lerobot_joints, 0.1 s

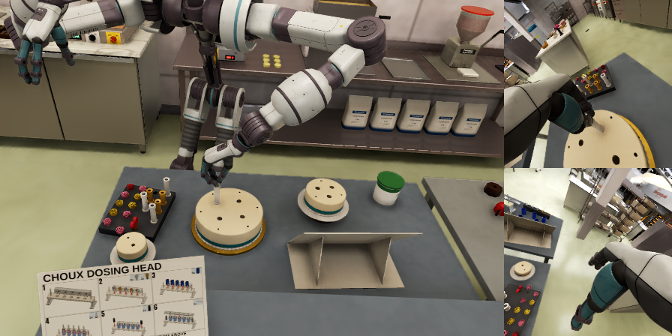R joints 96 41 -46 117 58 -108 56, 678 -147 553, 0 0 -100, 100 0 0, 119, tips 21 -14 152, 30 130 154, 6 130 155. L joints -39 107 29 122 106 -25 -38, 518 301 191, 0 0 -100, -42 91 0, 0, tips 20 -51 152, 30 -65 155, 6 -67 153. Torso joints 495. Base. Camera 1443 704 1021, -76 -23 -61, -35 93 8
{"right_j1.pos": 95.7, "right_j2.pos": 40.8, "right_j3.pos": -46.3, "right_j4.pos": 117.4, "right_j5.pos": 57.6, "right_j6.pos": -108.5, "right_j7.pos": 56.2, "right_grip.pos": 100, "right_thumb_x.pos": 21.3, "right_thumb_y.pos": -13.6, "right_thumb_z.pos": 151.9, "right_index_x.pos": 30.0, "right_index_y.pos": 129.6, "right_index_z.pos": 153.6, "right_middle_x.pos": 5.7, "right_middle_y.pos": 130.3, "right_middle_z.pos": 154.5, "left_j1.pos": -38.6, "left_j2.pos": 107.3, "left_j3.pos": 29.0, "left_j4.pos": 121.6, "left_j5.pos": 106.1, "left_j6.pos": -25.2, "left_j7.pos": -38.3, "left_grip.pos": 0, "left_thumb_x.pos": 20.4, "left_thumb_y.pos": -51.0, "left_thumb_z.pos": 151.6, "left_index_x.pos": 30.4, "left_index_y.pos": -64.7, "left_index_z.pos": 154.6, "left_middle_x.pos": 6.0, "left_middle_y.pos": -67.0, "left_middle_z.pos": 152.6, "t1.pos": 494.7, "forward.pos": 0.0, "left.pos": 0.0, "turn_left.pos": 0.0}

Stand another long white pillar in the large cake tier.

{"right_j1.pos": 95.6, "right_j2.pos": 40.9, "right_j3.pos": -46.3, "right_j4.pos": 117.3, "right_j5.pos": 57.6, "right_j6.pos": -108.3, "right_j7.pos": 56.1, "right_grip.pos": 100, "right_thumb_x.pos": 21.2, "right_thumb_y.pos": -13.5, "right_thumb_z.pos": 151.9, "right_index_x.pos": 30.0, "right_index_y.pos": 129.5, "right_index_z.pos": 153.6, "right_middle_x.pos": 5.7, "right_middle_y.pos": 130.2, "right_middle_z.pos": 154.5, "left_j1.pos": -37.8, "left_j2.pos": 108.6, "left_j3.pos": 30.1, "left_j4.pos": 122.6, "left_j5.pos": 107.5, "left_j6.pos": -26.7, "left_j7.pos": -38.9, "left_grip.pos": 22, "left_thumb_x.pos": 21.0, "left_thumb_y.pos": -34.7, "left_thumb_z.pos": 153.4, "left_index_x.pos": 30.3, "left_index_y.pos": -80.9, "left_index_z.pos": 155.0, "left_middle_x.pos": 6.0, "left_middle_y.pos": -82.0, "left_middle_z.pos": 154.6, "t1.pos": 494.9, "forward.pos": 0.0, "left.pos": 0.0, "turn_left.pos": 0.0}
